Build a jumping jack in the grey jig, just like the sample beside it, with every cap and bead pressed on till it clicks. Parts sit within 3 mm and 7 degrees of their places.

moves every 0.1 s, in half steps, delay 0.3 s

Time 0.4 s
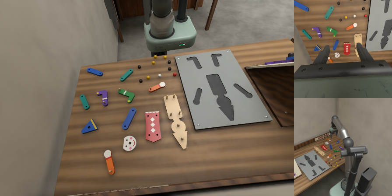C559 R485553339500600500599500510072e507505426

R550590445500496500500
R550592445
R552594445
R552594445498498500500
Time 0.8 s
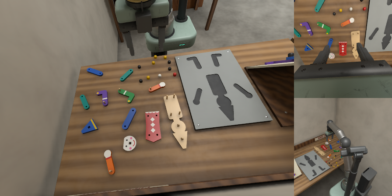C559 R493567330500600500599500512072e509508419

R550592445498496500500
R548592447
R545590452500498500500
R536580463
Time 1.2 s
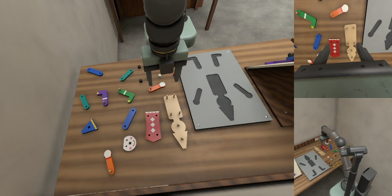C559 R506591317500600500599500514072e513514407

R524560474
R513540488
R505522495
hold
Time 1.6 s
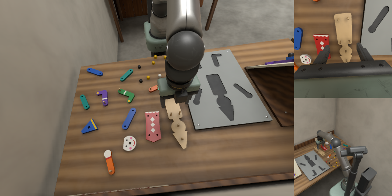C559 R514608308500600501599500515072e517524394

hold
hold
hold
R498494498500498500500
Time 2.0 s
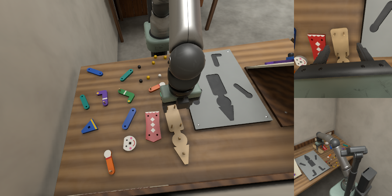C559 R516614306500600500599500515072e517526392

R500490490
R500492471
R497496454
R497502446
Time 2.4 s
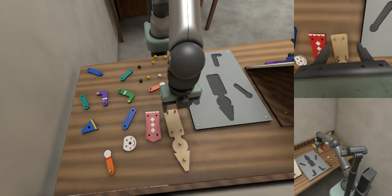C559 R516613305500600500599500516072e517526392

R498504449500498500500
R499508465
R499510484
hold
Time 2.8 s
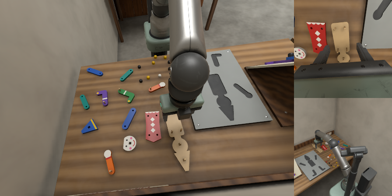C559 R516612295500600500599500516072e517533385

hold
R500500500
hold
R500502500
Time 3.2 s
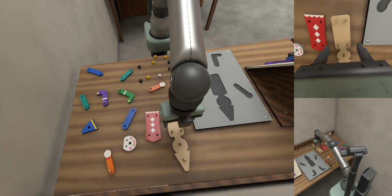C559 R516613292500600500599500517072e517538381

R498512498
R499524496
R500538492
R500548490
R500546490
R500536492
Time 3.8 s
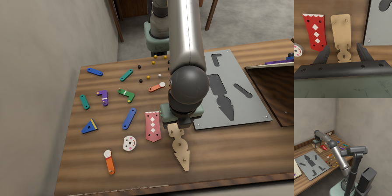C559 R515616291500600500599500517072e517539380

R499522494
R498514498
R500506498
R500502500
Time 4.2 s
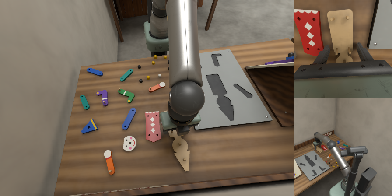C559 R516626289500600500599500517072e517544377

R500500500
hold
R500500500500502500460
R500500500500502500460
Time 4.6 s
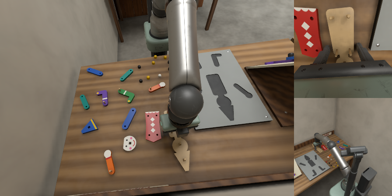C559 R515628289500600500599500517072e517545376

R500500500500500500460
R500500500500500500490
R500498500500500500490
R500488500500500500490
R504476503
R521466517
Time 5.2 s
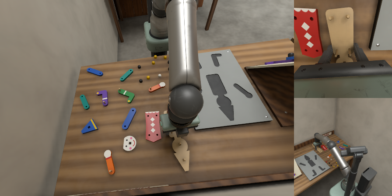C559 R515628289500600500599500516055e517545376

R542462535
R564468554500502500500
R580480568500504500500
R589490575500504500500
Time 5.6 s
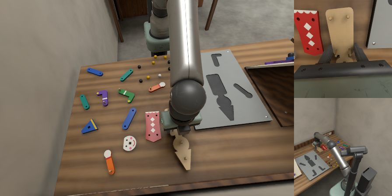C559 R517623290500600500599500516055e517542378

R589496575502504500500
R589498575502504500500
R589500573
R584500570500502500500
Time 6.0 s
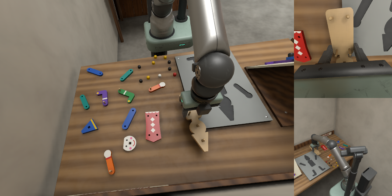C559 R532618302500600500599500514055e525529390

R575500562500504500500
R563500552
R547502538
R528508524
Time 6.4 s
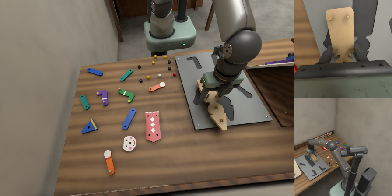C559 R553618321500600500599500512055e533522401

R512510511
R504508503
hold
hold
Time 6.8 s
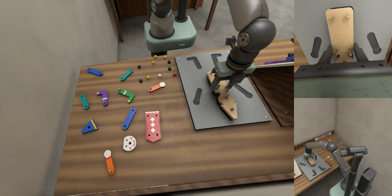C559 R564619330500600500599500510055e536519406

hold
R500510500500502500500
R500522500
R500522500
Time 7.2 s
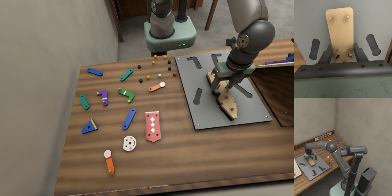C559 R564620331500600500599500510055e536519406

R500514500
R500506500500500498500
hold
hold
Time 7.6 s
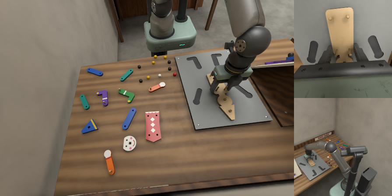C559 R564624331500600500600500510055e537521404

R500500500
R500500500500500500520
hold
hold
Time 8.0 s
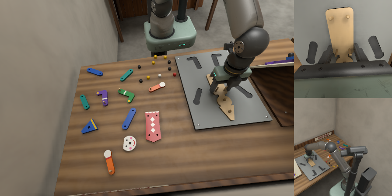C559 R564625331501600500600499510055e537521404

hold
R500498500
R500488500
R496472499
R480452496500498500500
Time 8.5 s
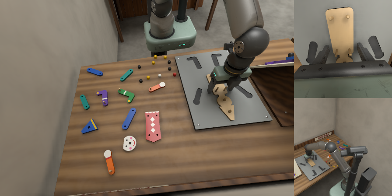C559 R564625331501600500600499510075e537521404

R461442490500496500500
R429454479500492500500e473486511
R399472473500488500500
R384486468500486500500
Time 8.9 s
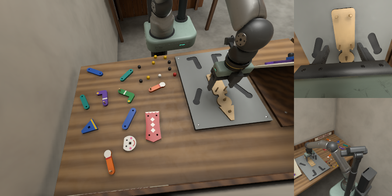C559 R561617330501600500599499511075e535519406

R380496467498486500500
R382502468498486500500
R382500468500486500500
R380500467500488500500
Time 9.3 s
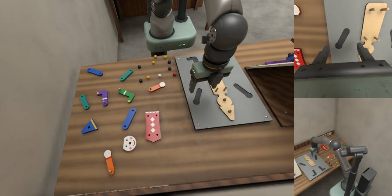C559 R542611325501600500598499518075e527517406

R380502469498488500500
R380502469498486502500
R380500467498486502500
R382500468500486500500
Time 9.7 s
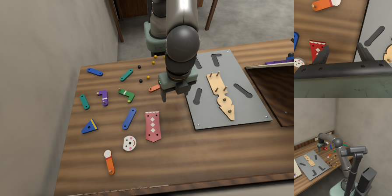C559 R516611317501600500596499529075e517518401

R382500468500488500500
R380502467498488500500
R380500467498486500500
R380500467498486502500
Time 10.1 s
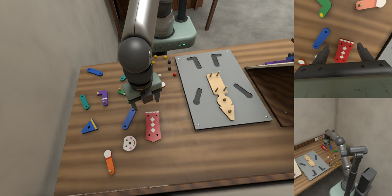C559 R489611310502600499592499539075e505524394

R382502468498488502500
R382502468498488500500
R384504468498486500500
R403512474498488502500
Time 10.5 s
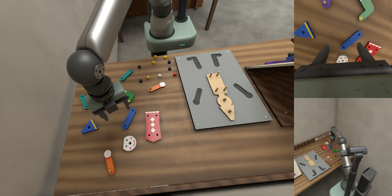C559 R459611301502600498587499549075e491534387

R423518478500492502500
R448524483500494500500
R473530490
R493518496
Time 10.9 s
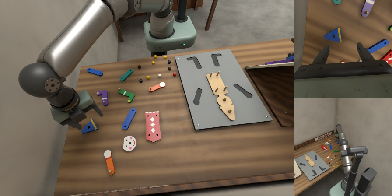C559 R436613295502600497582500557075e476553379

hold
hold
hold
R500502498
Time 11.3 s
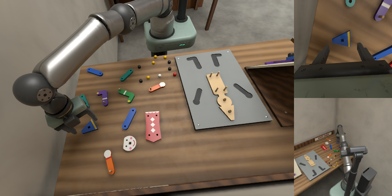C559 R430618293503600498581499559075e470567375

R500508500
R498518500498500500500
R496526499496500499500
R496534499496498497500
R496534499
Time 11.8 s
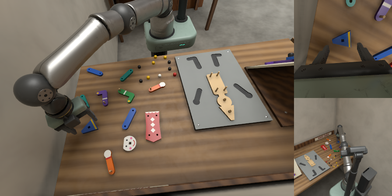C559 R430619293502600497581500559075e470567375

R496528499498500498500
R498518500
R498510500498500500500
hold
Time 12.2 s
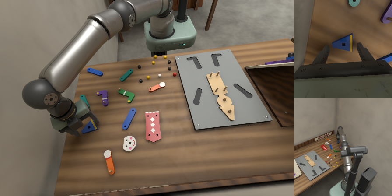C559 R429625293504600495580500560075e469566376

hold
hold
R500500500500500500460
R500500500500500500460
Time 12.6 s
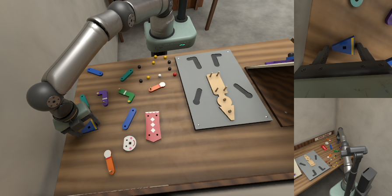C559 R429628293504600494580500559075e469566376

R500500500500500500460
R500500500500500500490
R500498500500500500490
R500488500500500500490
R504474501
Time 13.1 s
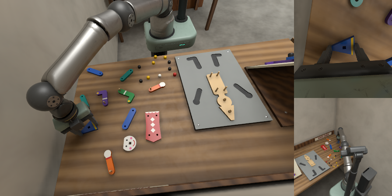C559 R429628293504600494580500559058e469565376

R514454501500496500500
R530438502500494500500
R560442504500488500500
R588458508502480500500
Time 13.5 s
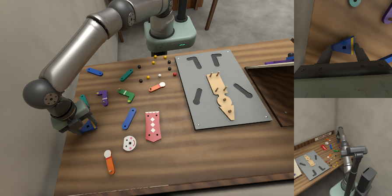C559 R429625293504600494580500559058e469565376

R607476508502476500500
R614492509502476500500
R619498508500476500500
R619500508500476500500e562450517
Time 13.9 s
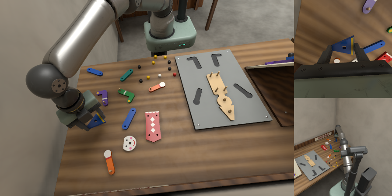C559 R442614294505600495574500567058e477551379

R616500510500474500500e558460514
R617500508500474500500
R617500508500474500500
R619500508502474500500
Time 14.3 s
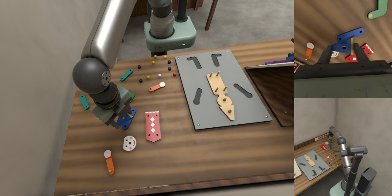C559 R471613297505600496558500581058e490537384

R618498510500476500500
R616500510500476498500
R617498508500476498500
R619500508500474500500
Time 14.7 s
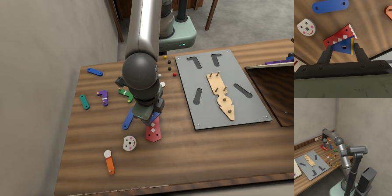C559 R498613299505600498541500591058e501531387

R619500508500474500500
R617500508500476498500
R617500508500476498500
R616500510500476500500
